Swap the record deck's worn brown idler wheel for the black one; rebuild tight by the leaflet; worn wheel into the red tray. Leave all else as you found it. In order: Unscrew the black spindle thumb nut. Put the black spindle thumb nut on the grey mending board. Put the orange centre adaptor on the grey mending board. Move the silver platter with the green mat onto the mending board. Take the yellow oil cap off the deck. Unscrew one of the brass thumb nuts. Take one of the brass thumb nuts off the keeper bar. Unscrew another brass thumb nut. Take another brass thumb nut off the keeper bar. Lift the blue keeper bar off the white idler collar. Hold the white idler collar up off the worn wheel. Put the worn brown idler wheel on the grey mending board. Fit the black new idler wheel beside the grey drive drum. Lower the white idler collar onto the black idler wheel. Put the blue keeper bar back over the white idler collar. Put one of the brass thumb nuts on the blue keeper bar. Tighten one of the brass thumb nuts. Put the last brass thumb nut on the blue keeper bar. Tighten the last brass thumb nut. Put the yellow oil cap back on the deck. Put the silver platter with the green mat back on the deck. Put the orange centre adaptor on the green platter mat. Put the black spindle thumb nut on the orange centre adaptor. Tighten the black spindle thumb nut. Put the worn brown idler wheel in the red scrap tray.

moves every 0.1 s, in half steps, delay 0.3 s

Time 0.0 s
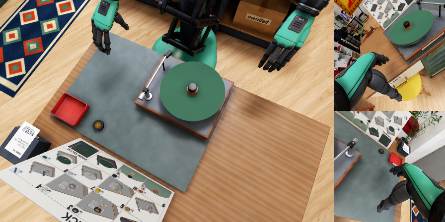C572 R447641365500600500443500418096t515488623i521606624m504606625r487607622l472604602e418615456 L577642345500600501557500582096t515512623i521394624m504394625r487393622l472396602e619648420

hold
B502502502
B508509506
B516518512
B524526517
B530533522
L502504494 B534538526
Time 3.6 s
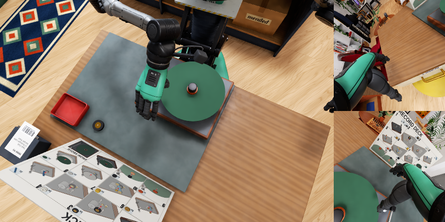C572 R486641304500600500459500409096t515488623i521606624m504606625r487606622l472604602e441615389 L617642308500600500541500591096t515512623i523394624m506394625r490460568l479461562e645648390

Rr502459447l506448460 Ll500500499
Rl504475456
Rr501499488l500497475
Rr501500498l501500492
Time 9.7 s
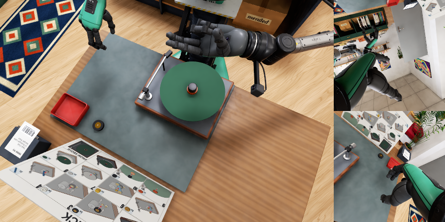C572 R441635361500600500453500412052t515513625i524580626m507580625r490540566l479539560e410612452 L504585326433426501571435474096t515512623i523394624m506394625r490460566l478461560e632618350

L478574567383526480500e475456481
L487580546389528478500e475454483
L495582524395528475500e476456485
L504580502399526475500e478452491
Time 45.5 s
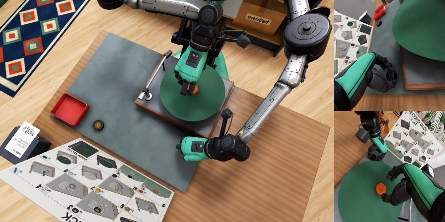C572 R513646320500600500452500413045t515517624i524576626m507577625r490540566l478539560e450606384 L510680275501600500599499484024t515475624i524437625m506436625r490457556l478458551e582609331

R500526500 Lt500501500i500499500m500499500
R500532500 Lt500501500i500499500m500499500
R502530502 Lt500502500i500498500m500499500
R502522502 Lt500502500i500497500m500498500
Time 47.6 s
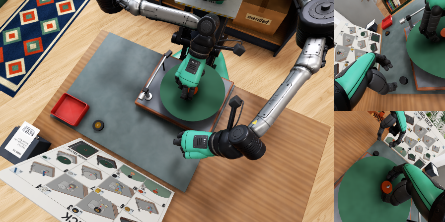C572 R513656320500600499452499413045t515517624i524577626m506577625r490540566l478539560e450610384 L510656275501600500599499484043t515482624i524425625m506425625r490460566l479461559e585597332

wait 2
Ri500500501
Rt501500500m499501500
Rt500505500i500496500m500495500
Ri500495500
Ri500495500
Rt500505500i500496500m500495500
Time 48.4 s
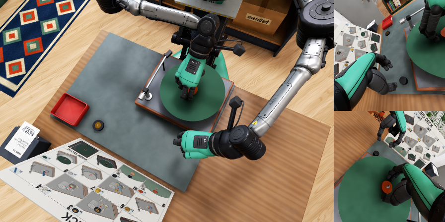C572 R513656320500600500452500413045t515517624i524577625m506577625r490540566l478539560e450610384 L510656275500600500599500484043t515482624i524425625m506425625r490460566l479461559e585598332

Ri500495500m500495500
Rt500505500i500495500m500495500
R498502500500500500500t500500499i500495500m500498500
Ri500495500m500501500
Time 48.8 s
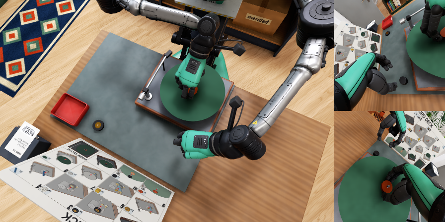C572 R513656320500600500452500412036t515520624i524571625m506570625r490540566l478539560e450610384 L510656275500600500599500484043t515482624i524425625m506425625r490460566l479461559e585598332

Rt500505499i500499499m500498499
R500502500t501512499i499498499m500496499r500500498l501500498
Rt501516498i499496499m500493498r500500497
Ri499494499r500500497l501500497
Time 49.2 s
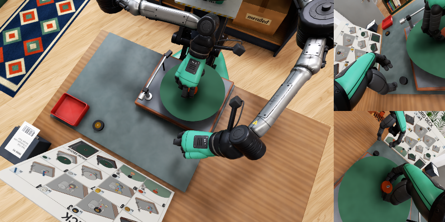C572 R513656320500600500452500412033t515519624i524566626m506568625r490540566l478539560e449610384 L510656275500600500599500484043t515482624i524425625m506425625r490460566l479461559e585598332

R500496500r500500497
R500488500r500500497l501500497
R500476498r500500497
R500472500r500500497l500500498
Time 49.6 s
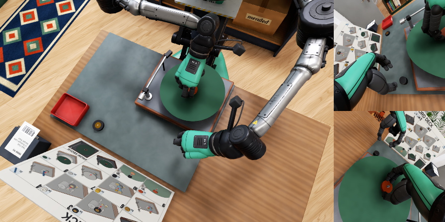C572 R513656320500600500452500412031t515522624i524567625m507567625r490540563l479539557e450610384 L510656275500600500599500484043t515482624i524425625m506425625r490460566l479461559e585598332

R498470500t501512498i499495499r500500497l500500498
R498468500t501511498i499496499m499495498l500500498
R496468496t501510498r500501498l500501498
R494470490
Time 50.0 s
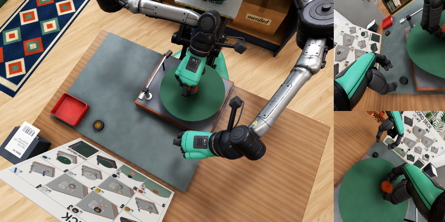C572 R513652320500600500452500412030t515522624i524567625m507567625r490540560l479539555e450609384 L510656275500600500599500484043t515482624i524425625m506425625r490460566l479461559e585598332

R485478480m500495499l500501499 L510496504
R475488467r499501499l500501499 L530490507
R462496449e496506502 L554480510
R450498432 L579472516
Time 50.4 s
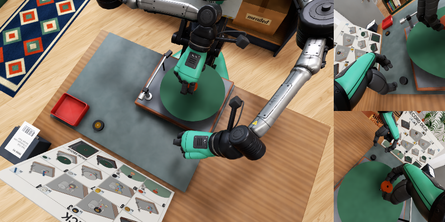C572 R512645319500600500452500412031t515522624i523567625m506567625r491540557l479540552e450605384 L510656275500600500599500484043t515482624i524425625m506425625r490460566l479461559e586597332

R439500420r500502499l500501499 L595468521
R433500412t501512498i500495499m500494498 L603468523
R431500410t501513497i500494498m500493497 L601468527502506498500e579480532
R431502408t501514497 L599468535502518496500
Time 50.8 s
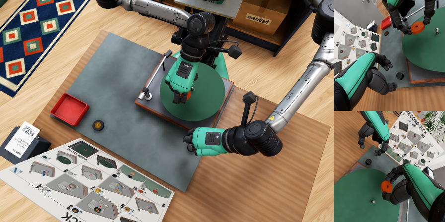C572 R503644307500600500452500412031t515522624i523567625m506568626r490541557l478541551e450606384 L523652277500600500599500484043t515482624i524425625m506425625r490460566l479461559e601593335

R433518414 L587472545500534492500
R442546424 L570478552498550490500
R458572445 L548484557496562488500
R477586469 L530490557496566488500
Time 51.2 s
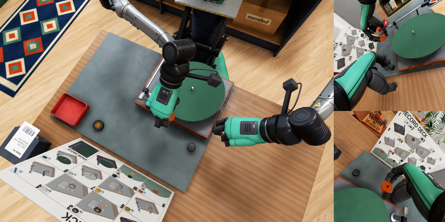C572 R489645288500600501452501412030t515522624i524567625m506567625r490543556l478542551e455606381 L543646283501600499597499476043t515482624i524425625m506425625r490460566l479461559e616591342

R492588488 L520494555494566488500
R500586498 L512496554494566490500
R502576502t500511498i499495499m500494498 L508498554492566490500
R502562502t500509498i499496499m500495498 L504500552490566492500e496486502
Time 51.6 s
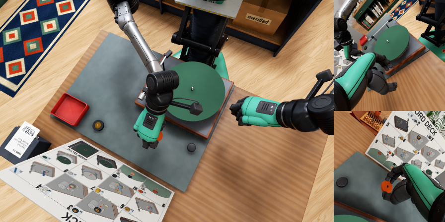C572 R481660279500600501452501412030t515522624i524567625m506567625r490543556l478542551e460613380 L553643294507600494578491439043t515482624i524425625m506425625r490460566l479461559e619590343

R500544502 L502500552490566492500
R500528502 L502500552490566494500
R500518500m500495499 L502502552490566496500
R500516500 L504502550490564498500
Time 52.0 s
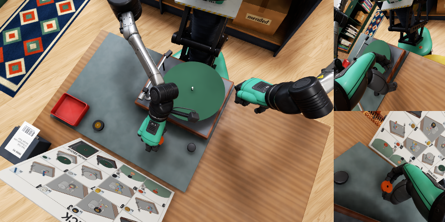C572 R482674279500600500452500412031t515522624i524567625m506567625r490543556l478542551e461619380 L555643304507598483542482411043t515482624i524425625m506425625r490460566l479461559e620588344

R500514500 L504502550488564498500
L504500548488564500500
Rt501511498 L504502548488564502500e516496513
Rt501512498m500494498 L504502548490564502500
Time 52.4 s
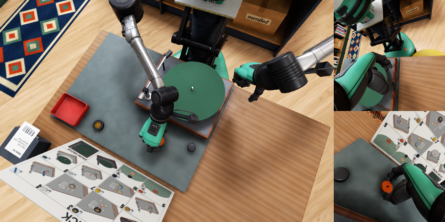C572 R481678279500600500452500412031t514522624i524567625m506567625r490543556l478542550e461621380 L555643313500597475502475403043t515482624i524425625m506425625r490460566l479461559e621588345

Rt502514498i499495499 L503502546490560502500
L503500538492552504500
L503500526496538504500
Ri499494499m500493498 L500500514
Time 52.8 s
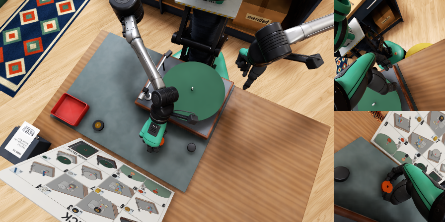C572 R481679279500600500452500412031t514522624i524567625m506567625r490543556l478542550e461621380 L556643324484594470455466418043t515482624i524425625m506425625r490460566l479461559e627588349

L500500504500504500500
hold
hold
Rt501508499i499497500m500496499
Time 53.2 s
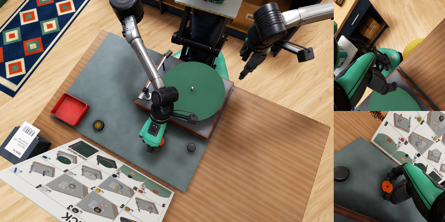C572 R481679279500600500452500412030t515522625i524567625m506567625r490543556l478542550e461621380 L556643329475593472439463430043t515482624i524425625m506425625r490460566l479461559e629589350

Rt500501500i500499500m500499500
Rt500499500i500501500m500501500
Rt500499500i500502500m500502500
Rt500498500i500503500m500503500
Rt500497500i500503500m500503500
Rt500492500i500510500m500509500r500499502l500499501
Ri500511500m500510500r500498506l501498505
Rt501493500i500510500m500509500r500499505l500499504
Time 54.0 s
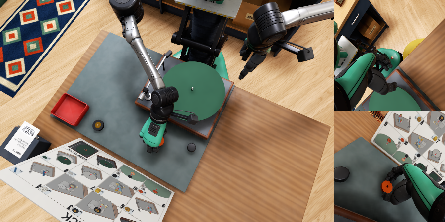C572 R481679279500600500452500412034t515520625i524569626m507570625r490543556l478542550e461621380 L556643329475593472439463430043t515482624i524425625m506425625r490460566l479461559e629589350

Ri500506499r500499503l500500504
R500492500t501498499r500500502l500499504
R500472500t500504500i499500500m500501500r500499505l501499505
R500444500t501518498i499492500m500493499r500500503l501499502 L500500500
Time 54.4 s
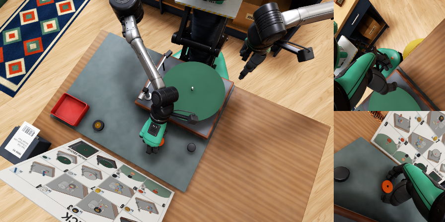C572 R481679279500600500452500412052t515513625i524580625m507579625r490541561l478540555e461621380 L556643329475593472439463430043t515482624i524425625m506425625r490460566l479461559e629589350

R500420502t502533492i499483498m499484496r500500499l501500498
R498404506t500498500i501498500m500498500r500500501l500500501
R494396514e478460507
R489404528l500500502
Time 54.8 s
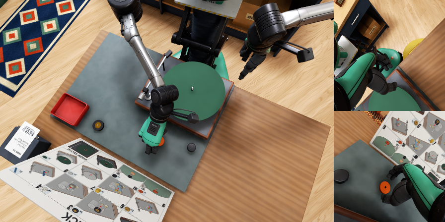C572 R481671279500600500451500413039t516523624i523576625m506577625r490541565l479539559e460616380 L556643329475593472439463430043t515482624i524425625m506425625r490460566l479461559e629589350

R483422547
R480444555
R482462549
R489480534
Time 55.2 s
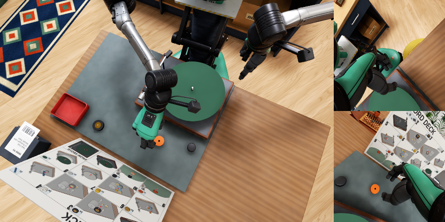C572 R481653282500600499452500412044t515518624i524577625m506577625r490540566l478539560e455610381 L556643329475593472439463430043t515482624i524425625m506425625r490460566l479461559e629589350

R497492516
R500498504
hold
hold
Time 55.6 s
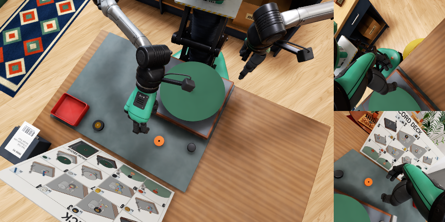C572 R477644292500600499452499412046t515516624i524577625m506577625r490540566l479539560e445606387 L556643329475593472439463430043t515482624i524425625m506425625r490460566l479461559e629589350

Li500499501
Lt500506502i500492502m500496501r500500504l500500501
Lt500516502i499482502m499486502r499501521l501503511
Lt500525500i498478500m498476501r497477549l499493536
Lt500523497i497481498m498475499r497445550l495461547
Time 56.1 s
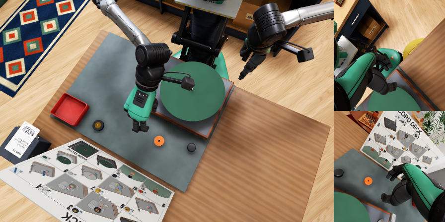C572 R477644291500600500452500412046t515516624i524577625m506577625r490540566l479539560e445606387 L556643329475593472439463430043t515482624i524424625m506425625r490460566l479461559e629589350

Li498488497r498434529l491435529
Lm499492498r500458507l494448507
Lr500482498l499474494
Lr500495499l501491496
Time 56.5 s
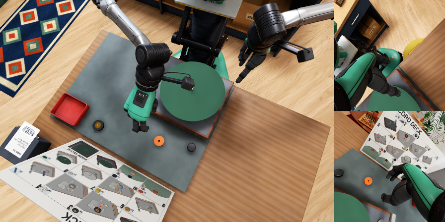C572 R477644291500600500452500412046t515516624i524577625m506577625r490540566l479539560e445606387 L556643329475593472439463430095t515508624i521399626m505398626r487424622l475440607e629589350

Lr500497499l500495497
Rt500499501i500503501m500501501 Ll500496498
Rt500492501i499511502m500507501r500499506l500499502
Rt500482501i498520501m499516501r499505532l502496516
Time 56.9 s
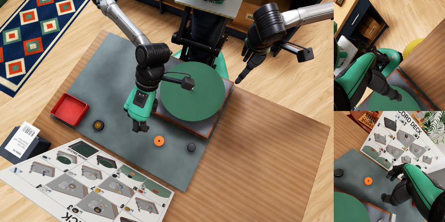C572 R477644291500600500452500412046t515516624i524577625m506577625r490540566l479539560e445606387 L556643329475593472439463430096t515512623i521395624m504393625r487394622l472398603e629589350

Rt500476499i497520499m498523500r495534553l499515541
Rt500480497i498517497m498522499r498557546l493549544
Rr499554522l492563524
Rt500496499r500532504l494549500
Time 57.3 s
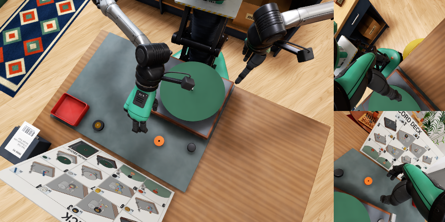C572 R477644291500600500452500412073t515503626i523593627m506589626r489540588l480535571e445606387 L556643329475593472439463430096t515512623i521395624m504393625r487393621l472395602e629589350

Rr500517498l499520494
Rr500508498l501506497
R500500502502500498500t500507502i500497501m500497500r500501499l501495503 L498500502498502500500t500492502i500503501m500503501r500503500l500502501
R506500506510508494500t500512501i500492501m500491500r500492500l500491505 L484506507492506506500t500487501i500508501m500509500r500509500l500506504
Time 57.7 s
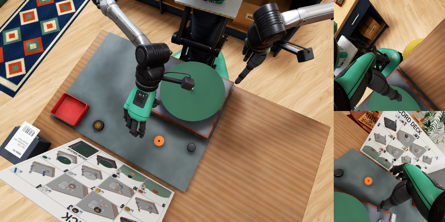C572 R477644291500600500452500412096t515488623i521606624m504606625r488601623l472599605e445606387 L556643329475593472439463430096t515512623i521395624m504393625r487393621l472395602e629589350

R512502510520518489500t500513501i500489501m500488500r500488500l500495503 L470512513486512512500t500484501i500511501m500512500r500512500l500508504
R518504511524522485500t500511500i500487500m500488500r500489500l500494502 L463516517483514517500t500488500i500512500m500511500r500512500l500507504
R518506511523522483500t500511500i500488500m500488500r500489500l500491502 L459518517483516519500t500488500i500511500m500512500r500512500l500508503
R518506511523522481500t500512500i500488500m500488500r500488500l500488502 L457520517483516521500t500494500i500511500m500512500r500512500l500510502
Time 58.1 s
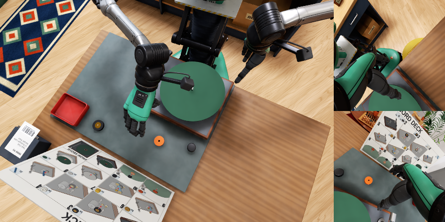C572 R478645292503600504448505414088t515497625i521599626m504600625r488600622l472595607e448606385 L553644330472591470438459433087t515502625i521401626m504400625r487400622l472399604e629589350

R516506513523522481500t500505500i500494500m500489500r500489500l500498500 L457520517483516521500t500495500i500510500m500512500r500511500l500509502
R516506513523522481500t500504500i500495500m500495500r500495500 L463516517485514518500t500496500i500504500m500505500r500505500l500507501
R516504513521522481500t500498500i500499500m499500500r500497500l500499499 L470512513487512516500t499500500i500500499m500500499r500503500l500504500e504500504
R516506513519522479500t500513499i500493500m500498500 L482508509492508510500t501487498i500506499m500503499
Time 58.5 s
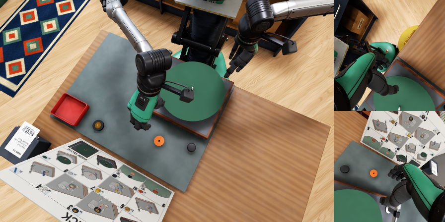C572 R482646295518596520438526426059t515511625i521584625m504585625r488585622l473582611e455606381 L544648333456582463438443447059t515490624i521416626m504415625r487416622l473413609e629591350

R514506514519522477500t500501500i500498500m500498500l500500499 Lt500499500i500502500m500502500
R514508514519522477500t500508499i500495499m500496499l499500500 Lt501490499i500506500m500504500
R515506516517522477500t500497500i500501500m500499500 Lt500504501i500499501m500500501
R515506516515522478500l500499500e500502500
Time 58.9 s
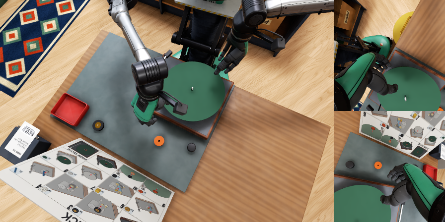C572 R486647299535589529433546442048t515517624i521579625m504581625r488581622l473582609e461606379 L539650335446574460440433456047t515482624i521421625m504420625r488420622l472418609e629591350

R512506514513520478500
R508502508510512486500t500498500 L500498500
hold
hold
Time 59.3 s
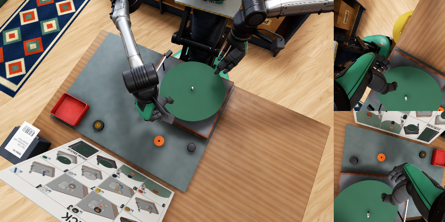C572 R490648301552579532433561458048t515516624i521578625m504579625r488580622l472582609e462607379 L539650335446574461440433456047t515483624i521422626m504421625r488420622l472418609e630591350

hold
R500518502 L500518500
R500536504498500502500 L500536500
R500548504 L500548502
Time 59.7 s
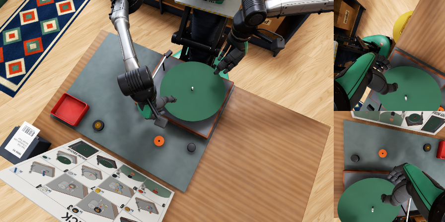C572 R491648302559574533435567464050t515514624i521579625m504579625r488580622l472582609e462608379 L539650335446574461440433456049t515485625i521421626m504420626r488420622l472418609e630591350

R500548502 L502548502
R504544504 L500542500
R508536506 L496534496
R514520510 L488520492
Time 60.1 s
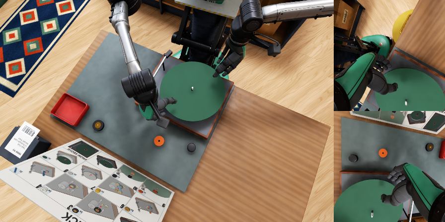C572 R491656303558575532435566463050t515514624i521579625m504579625r488580622l472582609e460612380 L538658335446574461440433456049t515485625i521421626m504420626r488420622l472418609e629594349

R518508513 L480508489
R518500513 L478500487
R518500513 L480500487
R514500510 L486500490
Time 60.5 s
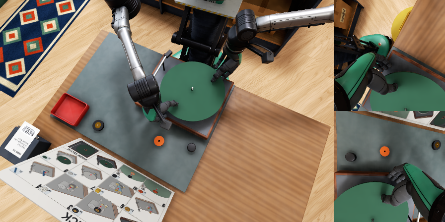C572 R493662304558575532435566463050t515514624i521579625m504579625r488580622l472582609e458615380 L537664334446574461440433456050t515486625i521421626m504420626r488420622l472418609e626594347

R510498508 L490500494
R504494504 L494494496t499500500
R502490502 L498490498
R500486500 L500486500
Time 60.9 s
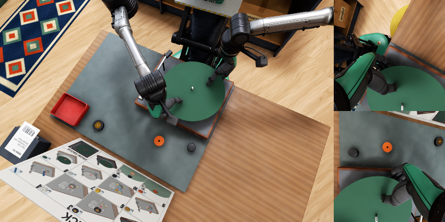C572 R497662306558575532435566463050t515514624i521579625m504579625r488580622l472582609e457616381 L533664332446574461440433456050t515486625i521421626m504420626r488420622l472418609e623593345

R500484500 L500486502
R500480500 L500482502
R500476500 L500476500t501500500e500484506
R500470502r500498499 L500470502i500502499e500484506
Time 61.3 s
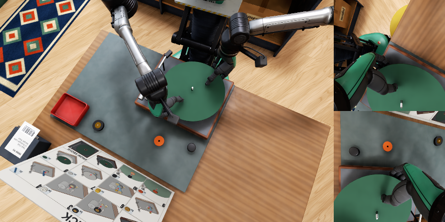C572 R497660307558575532435566463050t515514624i521579625m504579625r488580622l472582609e456615381 L533662331446574461440433456050t514486625i521421626m504420626r488420622l472418609e623593345

R500470502500500500500i500497500r500497499 L500470502r500503500
R500468502 L500470502
R500472502r500497500 L502472502
R500462500i500496499r500497500 L500462502i500503500r500503499
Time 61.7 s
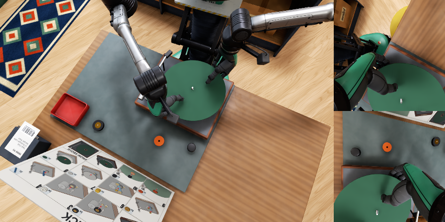C572 R497656307558575532435567463051t515514624i521581626m504580625r487582622l472582609e457613381 L533657331446574460440433456051t515486625i521419626m504420626r487418622l472418609e623590346

R500456500r500497500 L500454502i500504500
R500454502r500497499 L500454502r501504499
R502458502r500497499 L502460504
R500474502i500497500 L500474504
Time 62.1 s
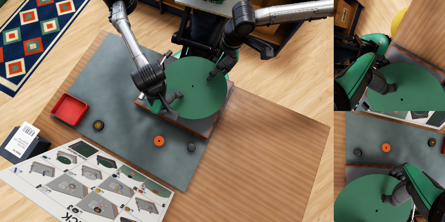C572 R497649306558574532435567464051t515514624i521580625m504579625r487581622l472582609e458609380 L533651331446574460440433456051t515486625i521419625m504420626r487419622l472418609e624589347

R500488502 Li500504500
L500498500r500503500
Rr500497500
Ri500496500 Li499504499
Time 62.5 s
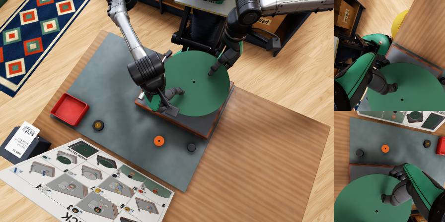C572 R497643307558574532435567464051t515514624i521580625m504579625r487580621l472582609e458607380 L533645331446574460440433456051t515486625i521420625m504420626r488420621l472418609e624587347

hold
R496496504 L494496506500498500500
R480496511500496500500 L475496519500494500500
R461498521500490500500e460492515 L451496534500490500500i500503500e447466482
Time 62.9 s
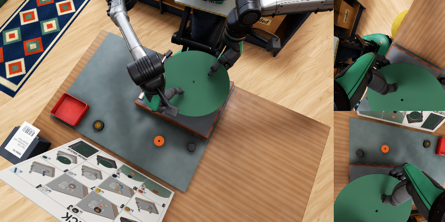C572 R497643306558574532435567464050t515514624i521580625m504579625r487580621l472582609e458607380 L533645331446574460440433456050t515486625i521421625m504420626r488420622l472418609e624587347

R441498532500484500500i499496500r501498500 L426496550500486500500r500502500e417454477
R427496538500482500500 L408496561500482500500e395450475
R419496541500480500500e437488536 L398496569502480500500e377454480
R417494543500478502500r500497500 L396496569502480500500e368458490
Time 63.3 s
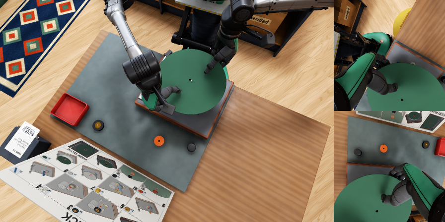C572 R493643308557574534436567462050t515514624i521579625m504579625r487580621l472582609e454606382 L528645334448574458442433454050t515486625i521421625m504420626r488420622l472418609e619584345

R417496545500478502500 L394496571502480502500r500503499
R419496545500478500500 L394496571502480502500
R419496545500480500500 L392496571502480502500
R419496545500480500500i500497500 L392496569502480502500
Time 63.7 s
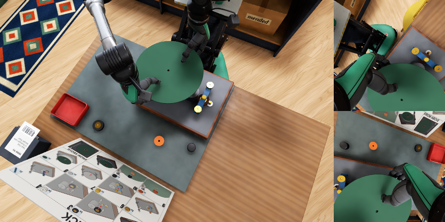C572 R475643318551575543443567452050t515514624i521579626m504579625r488580622l472582609e438605391 L506645349456574450449433445051t515486625i521421625m504420626r488420622l472418609e587573342

R419496545500478502500 L392494567502478502500
R423496542500478502500 L398494563500480502500
R433496538500482502500 L410498557500482502500e399524539
R447504534500486500500r500498499 L427504546500486500500e421544523
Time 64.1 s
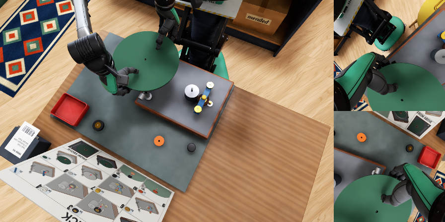C572 R460643326546574549450567445050t515514624i521579626m504579625r488580622l472582609e431606398 L487645361462574445457433439050t515486625i521421625m504420626r487420621l472418609e566571345

R463522523500490500500i501497499 L449522532502490500500r500502500e440562504
R478540513500492502500 L469540517502494502500e460568491
R492550504 L488552506i500503501e479564483
R500554500498498500500i500498500 L502556500500500500500e487558482
